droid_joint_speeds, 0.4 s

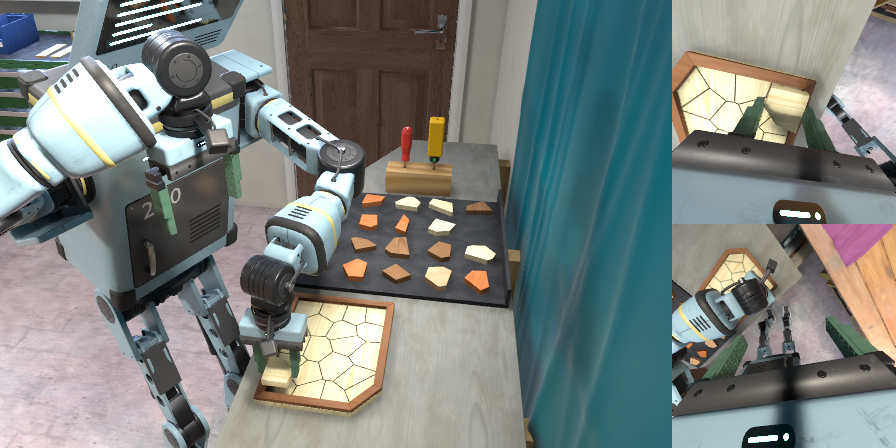R joints 130 35 -77 97 -63 113 -110, 399 -167 447, 0 0 -100, 0 -100 0, 110. L joints 94 -3 -98 77 82 -81 19, 431 -89 68, 0 0 -100, -88 -47 0, 53. Torso joints 493. Base. Camera 998 -584 877, -54 64 -55, 78 63 -3

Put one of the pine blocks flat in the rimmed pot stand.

[0.00, 0.00, 0.00, 0.00, 0.00, 0.00, 0.00, 0.00, -0.05, 0.02, -0.02, 0.00, -0.02, 0.03, 0.01, 0.57, 0.000, 0.000, 0.000, 0.000]
